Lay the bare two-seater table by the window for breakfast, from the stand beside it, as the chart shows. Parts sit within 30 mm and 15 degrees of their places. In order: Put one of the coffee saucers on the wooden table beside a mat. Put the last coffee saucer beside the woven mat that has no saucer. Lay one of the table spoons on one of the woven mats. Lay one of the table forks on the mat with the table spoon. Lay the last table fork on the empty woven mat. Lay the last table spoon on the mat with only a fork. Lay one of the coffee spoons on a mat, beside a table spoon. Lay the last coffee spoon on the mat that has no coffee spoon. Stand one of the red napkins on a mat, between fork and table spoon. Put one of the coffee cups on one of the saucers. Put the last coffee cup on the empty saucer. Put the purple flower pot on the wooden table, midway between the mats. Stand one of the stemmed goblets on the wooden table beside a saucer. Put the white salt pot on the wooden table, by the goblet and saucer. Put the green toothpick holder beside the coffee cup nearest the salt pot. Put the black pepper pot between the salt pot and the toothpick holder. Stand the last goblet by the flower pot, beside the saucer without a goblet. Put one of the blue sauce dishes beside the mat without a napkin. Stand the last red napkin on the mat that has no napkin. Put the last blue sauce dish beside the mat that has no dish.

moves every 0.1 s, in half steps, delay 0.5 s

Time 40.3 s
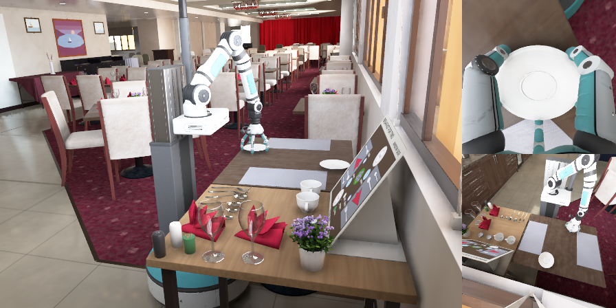C517 R531657789499600500528500596140t500418647i574476647m545561647r455562647l425475647e501501762

Rt500509502i488505502m494489502r507488502l513504502
R498498499t500501500i500500501m500500501r500500501l500500501
Rt500499500i501500500m500501500r500501500l499500500
hold
Rt500499500m500499500r500499500
Ri500500501m500500501r499500500l500500501
Rt500496500i504499500m503503500r497503500l496499500
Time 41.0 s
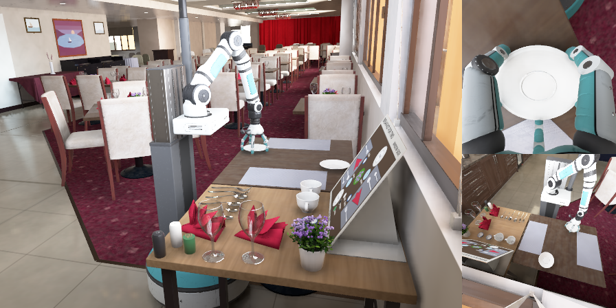C517 R531657788499600500528500596141t500418647i574476647m545562647r455562647l425475647e501501762

Rt500493500i509497500m506508500r493509500l491497500
Rt500496500m506508499r494508500
Ri504499500m503505499r497505500l497499500
hold
Rt500501500r501499500
Ri499500500
hold
